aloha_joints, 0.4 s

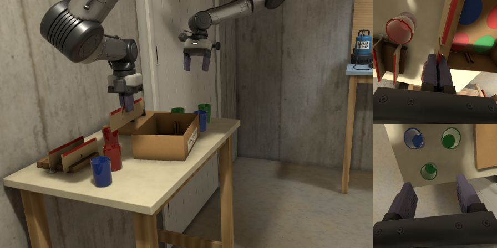R joints -2 62 -40 125 55 -64 -45, 270 -274 214, 0 31 -95, 100 2 0, 65. L joints 37 28 -85 103 40 -83 -4, 344 88 146, 0 3 -100, -99 -17 0, 2. Torso joints 630. Base. Camera -323 1009 426, 43 -85 -29, -90 -44 -5
[0.643, 0.497, -1.475, 1.791, 0.693, -1.444, -0.072, 0.02, -0.039, 1.084, -0.700, 2.179, 0.958, -1.110, -0.790, 0.69, 0.630, 0.000, 0.000, 0.000]

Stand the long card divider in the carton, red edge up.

[0.550, 0.368, -1.538, 1.851, 0.562, -1.557, 0.145, 0.00, -0.040, 1.084, -0.700, 2.179, 0.958, -1.109, -0.791, 0.69, 0.631, 0.000, 0.000, 0.000]
